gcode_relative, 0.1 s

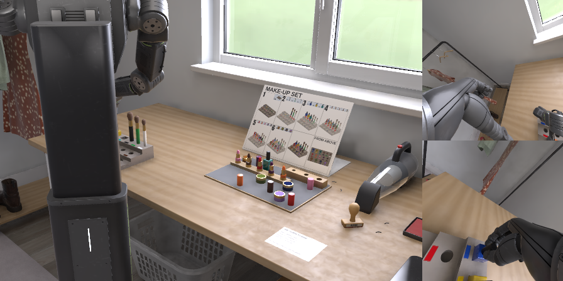R 604 -10 864, 0 0 -100, 95 30 0, 8, tips 13 29 105, 21 48 106, 5 50 105, -8 36 47, -19 35 43. L 547 32 1351, 0 0 -100, -100 0 0, 81, tips 13 10 103, 18 -89 104, 3 -90 105, -11 -90 102, -24 -88 86. Base. Camera -1330 -223 1511, 92 -12 -36, -13 -99 0

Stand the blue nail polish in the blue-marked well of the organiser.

T1 G91 G1 X0.0 Y0.0 Z0.0 A0.0 B0.0 C0.0 S0.0
